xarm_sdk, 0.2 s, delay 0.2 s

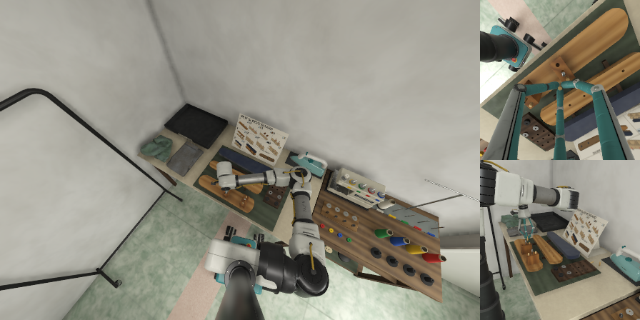R 387 173 966, 5 0 -100, 99 10 5, 4, tips 0 -8 199, 8 4 199, -8 5 199. Base. Camera 42 11 1992, 48 11 -87, 23 -97 0
arm.set_servo_cartesian([387.0, 172.8, 965.6, 177.3, 0.2, 96.0])
arm.set_gripper_position(21)
arm.move_thumb(0.0, -7.8, 198.7)
arm.move_index(7.5, 4.3, 199.2)
arm.move_middle(-7.8, 4.9, 199.0)
base.move(0.0, 0.0, 0.0)

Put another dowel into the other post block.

arm.set_servo_cartesian([362.8, 201.1, 936.3, 176.8, 0.1, 93.5])
arm.move_thumb(0.0, 4.9, 193.9)
arm.move_index(-9.3, -5.2, 191.2)
arm.move_middle(9.2, -5.6, 191.9)
